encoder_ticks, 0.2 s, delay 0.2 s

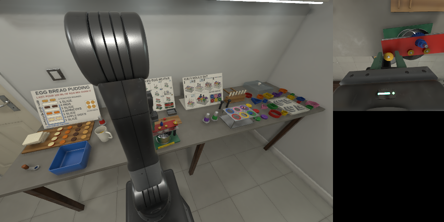R joints -4 16 113 0 51 -1, 381 -43 150, -1 0 -100, 8 -100 0, 36. Torso joints 474. Base. Camera -87 -23 685, 74 -20 -65, -27 -96 0
2003,2233,3337,2048,2626,2038,36,474,0,0,2048

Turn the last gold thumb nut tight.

2000,2231,3339,2048,2626,1462,36,474,0,0,2048
